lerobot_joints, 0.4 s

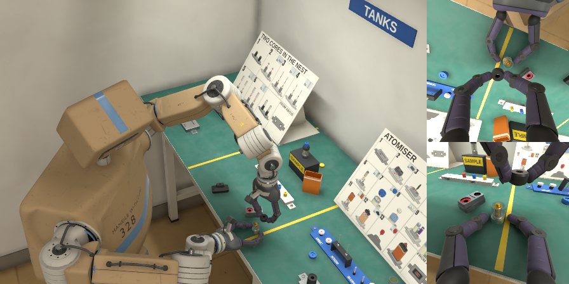R joints 93 -7 -136 98 25 -52 -168, 432 149 10, 61 73 -31, 76 -64 0, 34, tips 0 -26 146, 0 25 147. L joints 125 6 -119 77 -72 34 128, 460 146 84, 1 0 -100, -86 51 0, 17, tips 0 17 146, 0 -17 146. Torso joints 366. Base. Camera 540 -931 1227, -17 76 -62, 98 21 -1
{"right_j1.pos": 92.8, "right_j2.pos": -7.0, "right_j3.pos": -135.6, "right_j4.pos": 98.0, "right_j5.pos": 24.6, "right_j6.pos": -52.1, "right_j7.pos": -168.0, "right_grip.pos": 27, "right_thumb_x.pos": 0.0, "right_thumb_y.pos": -25.6, "right_thumb_z.pos": 145.7, "right_index_x.pos": 0.0, "right_index_y.pos": 24.9, "right_index_z.pos": 146.7, "left_j1.pos": 124.5, "left_j2.pos": 5.9, "left_j3.pos": -119.2, "left_j4.pos": 77.2, "left_j5.pos": -71.9, "left_j6.pos": 34.5, "left_j7.pos": 128.4, "left_grip.pos": 14, "left_thumb_x.pos": 0.0, "left_thumb_y.pos": 17.1, "left_thumb_z.pos": 145.7, "left_index_x.pos": 0.0, "left_index_y.pos": -16.9, "left_index_z.pos": 145.8, "t1.pos": 365.7, "forward.pos": 0.0, "left.pos": 0.0, "turn_left.pos": 0.0}

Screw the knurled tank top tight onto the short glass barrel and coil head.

{"right_j1.pos": 92.7, "right_j2.pos": -7.0, "right_j3.pos": -135.6, "right_j4.pos": 97.8, "right_j5.pos": 24.7, "right_j6.pos": -52.0, "right_j7.pos": -168.0, "right_grip.pos": 27, "right_thumb_x.pos": 0.0, "right_thumb_y.pos": -26.3, "right_thumb_z.pos": 145.9, "right_index_x.pos": 0.0, "right_index_y.pos": 25.0, "right_index_z.pos": 146.7, "left_j1.pos": 125.1, "left_j2.pos": 11.0, "left_j3.pos": -116.6, "left_j4.pos": 87.5, "left_j5.pos": -71.3, "left_j6.pos": 31.1, "left_j7.pos": 157.7, "left_grip.pos": 2, "left_thumb_x.pos": 0.0, "left_thumb_y.pos": 2.3, "left_thumb_z.pos": 139.7, "left_index_x.pos": 0.0, "left_index_y.pos": 4.5, "left_index_z.pos": 136.9, "t1.pos": 366.2, "forward.pos": 0.1, "left.pos": -0.1, "turn_left.pos": 0.0}
